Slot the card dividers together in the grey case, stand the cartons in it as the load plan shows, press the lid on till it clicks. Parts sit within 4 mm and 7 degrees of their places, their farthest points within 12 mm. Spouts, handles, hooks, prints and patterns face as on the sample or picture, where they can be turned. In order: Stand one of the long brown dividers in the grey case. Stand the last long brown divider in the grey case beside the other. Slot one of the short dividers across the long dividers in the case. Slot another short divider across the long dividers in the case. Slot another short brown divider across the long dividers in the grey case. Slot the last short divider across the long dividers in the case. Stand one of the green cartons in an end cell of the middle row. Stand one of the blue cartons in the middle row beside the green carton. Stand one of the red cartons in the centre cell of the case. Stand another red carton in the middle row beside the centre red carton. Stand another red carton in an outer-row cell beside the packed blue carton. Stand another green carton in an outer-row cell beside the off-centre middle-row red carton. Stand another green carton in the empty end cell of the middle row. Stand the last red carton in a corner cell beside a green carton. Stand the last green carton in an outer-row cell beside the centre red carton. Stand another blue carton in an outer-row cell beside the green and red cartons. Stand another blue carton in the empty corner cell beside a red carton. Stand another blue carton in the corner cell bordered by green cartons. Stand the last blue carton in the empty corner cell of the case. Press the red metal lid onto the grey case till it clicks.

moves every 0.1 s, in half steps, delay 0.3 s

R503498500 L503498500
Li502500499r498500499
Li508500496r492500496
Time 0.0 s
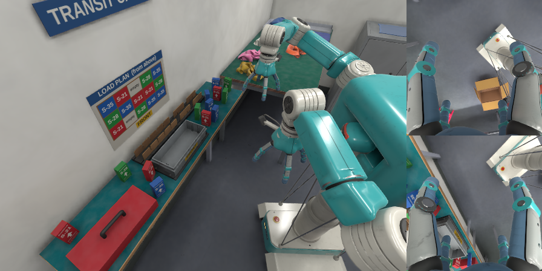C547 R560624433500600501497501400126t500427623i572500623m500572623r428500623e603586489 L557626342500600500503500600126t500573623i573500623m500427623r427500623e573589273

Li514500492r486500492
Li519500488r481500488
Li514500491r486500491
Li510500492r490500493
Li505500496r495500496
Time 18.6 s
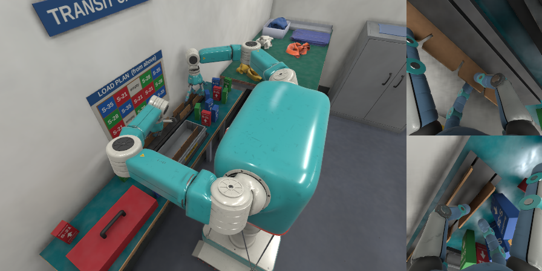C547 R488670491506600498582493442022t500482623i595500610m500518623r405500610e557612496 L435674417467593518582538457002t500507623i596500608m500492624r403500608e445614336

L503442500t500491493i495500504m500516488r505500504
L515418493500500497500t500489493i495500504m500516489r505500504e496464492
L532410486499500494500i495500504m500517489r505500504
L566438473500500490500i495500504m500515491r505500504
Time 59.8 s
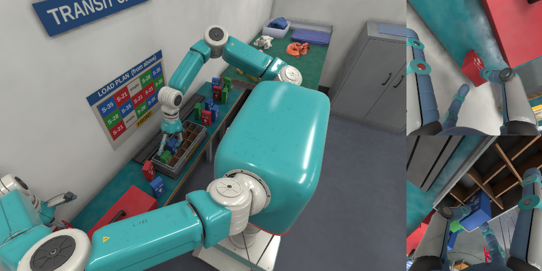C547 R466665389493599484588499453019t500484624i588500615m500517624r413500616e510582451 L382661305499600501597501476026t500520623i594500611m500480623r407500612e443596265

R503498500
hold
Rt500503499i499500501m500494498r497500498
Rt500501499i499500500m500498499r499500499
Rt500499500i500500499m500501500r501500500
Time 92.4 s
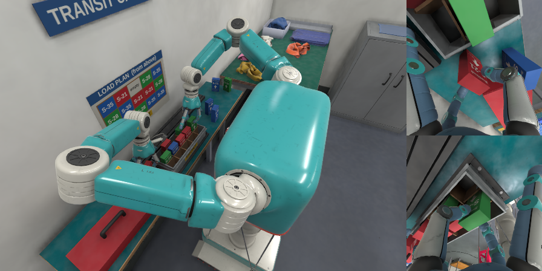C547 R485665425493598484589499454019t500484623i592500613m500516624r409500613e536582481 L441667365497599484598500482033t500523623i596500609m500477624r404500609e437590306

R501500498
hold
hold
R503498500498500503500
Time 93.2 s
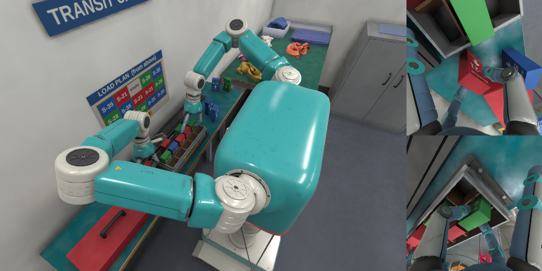C547 R485667425490598483589501454019t500484623i592500613m500516624r409500613e536584482 L441667365497599484598500482033t500523623i596500609m500477624r404500609e437590306

Rt500502499m500496498 Lt500494500m500507500
Rt500499500m500499500
Rt500498500m500502500 Lt500494500m500507499
R500496500t500497500m500503500 Lt500494500m500507499
R502486501m500503500 Lt500499499m500503499
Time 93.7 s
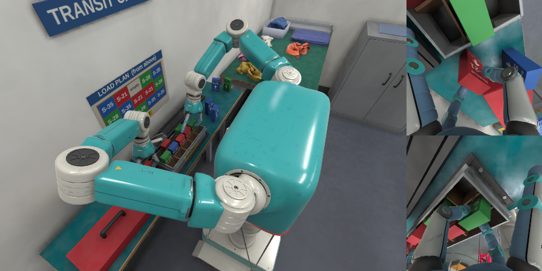C547 R485667425490598483589502455020t500483624i592500613m500517624r409500613e536584482 L441667365497599484598500482025t500519623i596500609m500481624r404500609e437590306

R503470500m500503500 L501492498t500496498i498500502m500507497r502500502
R506438502i502500498m500501500r498500498 L501470498i496500504r505500504
R511416512500502500500i503500497r496500497 L503442500t500495498i495500504m500507497
R525432544501504498500t500501499m500500499 L509406501500502503500r504500503
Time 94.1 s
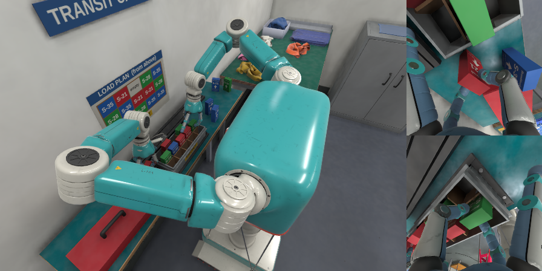C547 R485664425489598483589502455026t500480624i592500613m500520624r409500613e537582482 L441666365497599484598500482020t500517624i596500609m500484624r404500609e437590305

R543462579503506495500 L519380504500506503500r505500503e521434491
R555484602503508495500i506500495r497500497 L548372514502516504500i496500503r504500503
R563494612505508496500r497500497e602504532 L580378522503526507500
R565498616506510495500r497500497e602506525 L596410523503530507500
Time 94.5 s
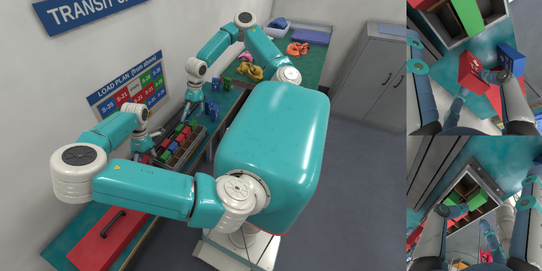C547 R490651435490598485588501452026t500481623i591500613m500520623r407500611e550577486 L443648365495599484598501480019t500517623i591500613m500484624r410500613e440580303

R563496615506510495500i502500498r498500498e598512517 L593452524501528506500
R560498616505508493500e590516512 L572508519501522506500
R560498616506508495500e584516505 L548554514499516504500
R560498616506510495500r498500498e578514501 L527578507499510502500
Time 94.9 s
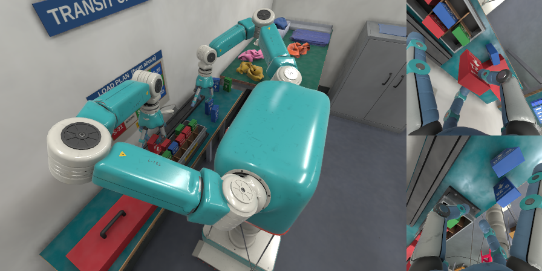C547 R502651457492599488585500447026t500481623i596500608m500520623r407500612e572579492 L459629370488599488592506463019t500517623i587500615m500484624r413500615e447568308

R562498617505510496500r496500496e568514497 L512580501
R560498616505510496500e558512494 L504564498
R560498616506510495500 L501544498
R560498616508508496500 L500522500
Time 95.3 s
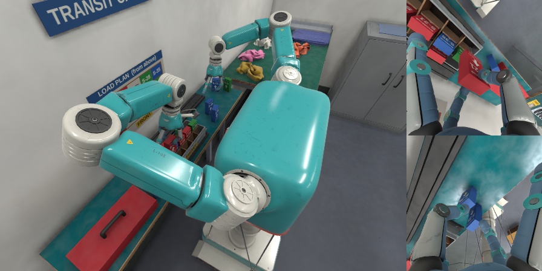C547 R516651486496600493580499440026t500481623i596500608m500520623r409500613e590582493 L468644373484598488588508453019t500517623i587500616m500484624r413500616e445573316

R562502614508508496500
R555522602507508497500
R545544585505508496500
R528548554
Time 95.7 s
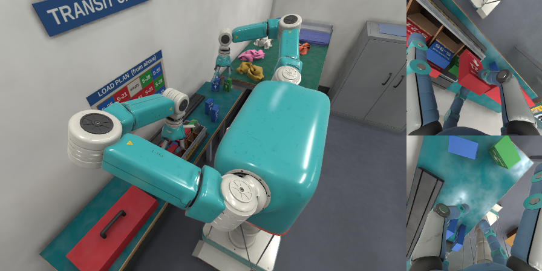C547 R529651512499600497576499435026t500481623i596500608m500520623r408500612e598585492 L468651373485598488588508453019t500517623i587500616m500484624r413500616e444576318

R511538522503502500500
R504520505
R501504498
hold
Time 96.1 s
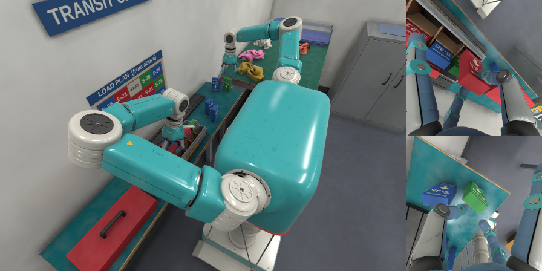C547 R536661525500600499573499432026t500481623i596500608m500520623r408500612e598587493 L468650373485598489588508453019t500517623i587500616m500484624r413500616e444576318

hold
hold
hold
Rt500490500m500509500 L503500500
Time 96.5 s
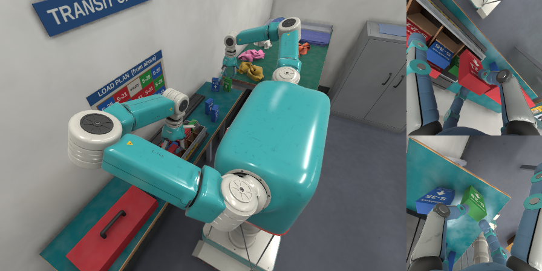C547 R536662525500600500573500432026t500481623i596500608m500520623r408500612e597587493 L468650373485598489588508453019t500517623i587500616m500484624r413500616e444576318

Rt500485500m500515500 L500506500503498500500
Rm500513500 L500516500
Rt500493500 L500528500500500500500
R501502498 L502546501
R500506500 L500558500
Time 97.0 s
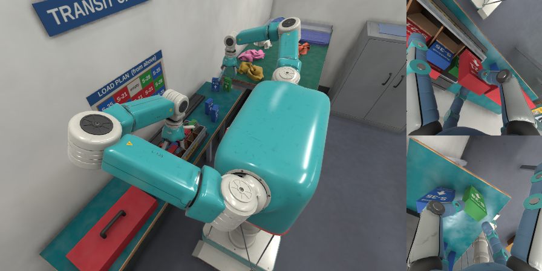C547 R536662525500600500573500432052t500467623i596500608m500532623r408500612e597587493 L468653373485598489588509454019t500517623i587500616m500484624r413500616e444577318

R498514499 L498550499
R500520497 L500536500
R501522498 L502518501
R503518500
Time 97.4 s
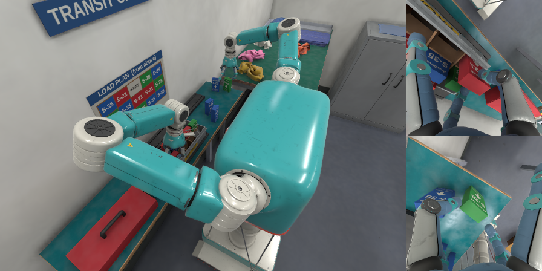C547 R535664525500600500573500432055t500466623i596500608m500534623r408500612e597588493 L467665373485598489588508454019t500517623i587500616m500484624r413500616e442584321

R502510501
L500500497
hold
hold
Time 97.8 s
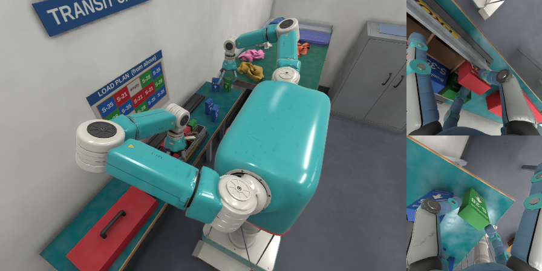C547 R536668525500600500573500432055t500466623i596500608m500534623r408500612e596589494 L467666373484598489588509454019t500517623i587500616m500485623r413500616e442585321

Rt500504500m500495500 L501500498t500497499m500503499
L501498498500500500500t500501500m500499500
Rt500504500 Lt500502500m500498500
Rt500504500m500495500 L500496500t500503500m500497500e503492502
Rt500504500m500495500 L500492500500500500500
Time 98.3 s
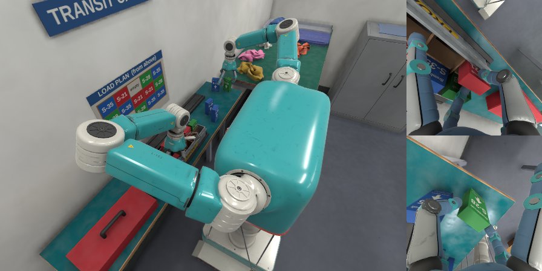C547 R536668525500600500573500432048t500469623i596500608m500531623r408500612e596589494 L468666373484598490588509453021t500518624i587500616m500484624r413500616e442585321

R501496498t500504500m500495500 L500482500
R501490498t500502500i499500501m500497499 L500460497m500498500
R501476498t500503499i496500504m500495498r498500498 L499446492501502498500t500499500i503500498r497500498
R501440498t500505499i495500504m500493498r499500499 L487458469507508490500i506500496r494500496
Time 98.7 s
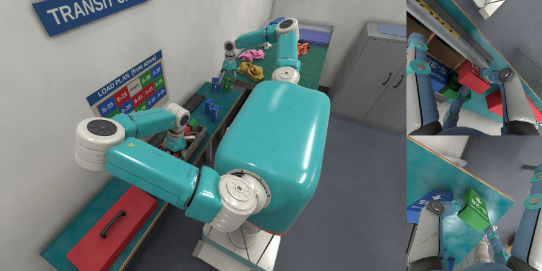C547 R536668525500600500573500432043t500472623i596500608m500528624r408500612e596589493 L467663373484598490588509453026t500521624i587500616m500481624r413500616e442583321

R497402493500498500500i495500504r501500500 L471480440513516482500i507500495r493500495
R489382470500490500500 L455494415519522477500i505500495r495500495
R479384443500478500500i496500503 L448498400524526473500i504500497r497500497
R465416414500464500500e497478493 L455502407522526476500r498500498e517526333
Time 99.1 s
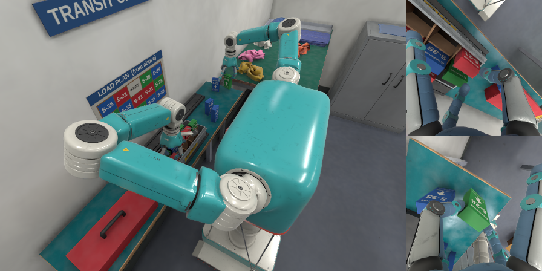C547 R535656525500600500574500432042t500472623i592500612m500527623r410500614e598587492 L464656367491599496585506448025t500520624i592500612m500481623r407500612e440581307

R452452391500456500500 L462508425518522481500r498500498e527520375
R446478382500452500500 L477516457511512488500r498500498
R446494379498450499500i498500501 L491522484503504495500
R447500380498450499500 L498516499500502500500r498500498
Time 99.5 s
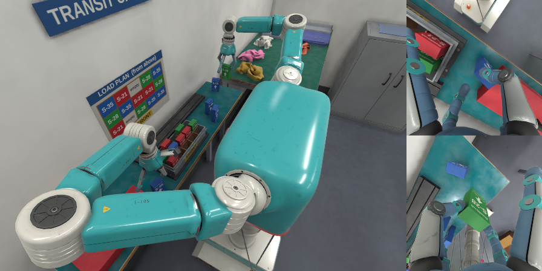C547 R526637504500600501590500456042t500472624i588500615m500528623r413500616e599582491 L454658347510599513575501433025t500520624i596500609m500481623r407500612e442587272

R447500380500450500500 Lr498500498
R447498377499450502500 Lr498500498
R447496377497450500500e416474495
R447498380498450499500e404470487
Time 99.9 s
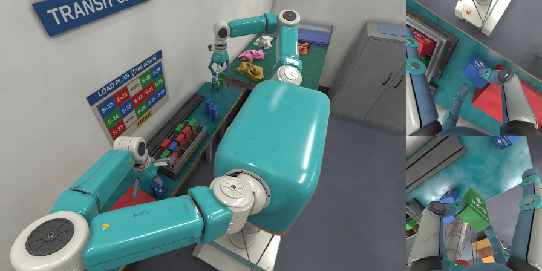C547 R515637477500600501600500494042t500472624i586500616m500528623r413500616e588579492 L453661346511598514574501432025t500520624i596500609m500481623r409500613e443589269

R446498379500450500500 Lr496500497
R446498379499450502500
R447498380499450502500
R447496380499450502500e388484451 Lr497500497
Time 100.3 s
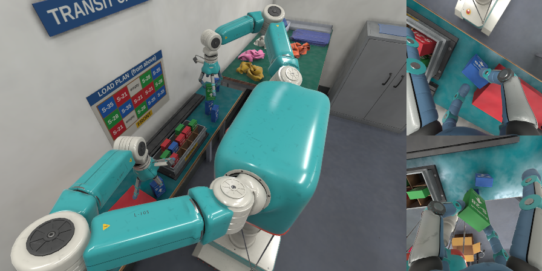C547 R503637450501600500595499532042t500472624i586500616m500527623r413500616e567573489 L453661346511598513574501432025t500520624i596500609m500481623r409500613e443589269

R447496377499452502500e390486440 Lr497500497
R449498378500452500500e393494433 Lr497500497
R449498381500450500500e399500424
R454500392499454502500e414506425
